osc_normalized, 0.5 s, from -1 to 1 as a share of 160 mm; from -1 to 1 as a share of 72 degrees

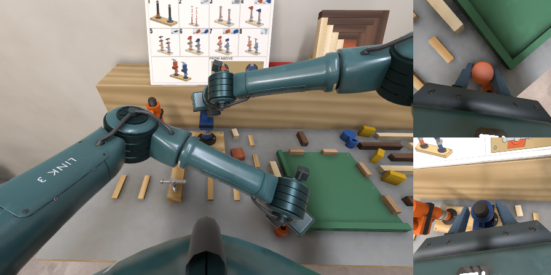R 605 0 170, 70 17 -69, 23 -97 -1, 59. L 308 -211 20, 24 -32 -91, -80 -60 0, 44. Base. Head 0 44. Camera 111 0 500, 72 0 -69, 0 -100 0

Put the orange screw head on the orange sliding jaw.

[-0.364, -0.159, 0.266, -0.007, -0.004, -0.020, -0.03, 0.000, 0.000, 0.000, 0.000, 0.000, 0.000, 0.37, 0.000, 0.000, 0.000, 0.000, 0.000]
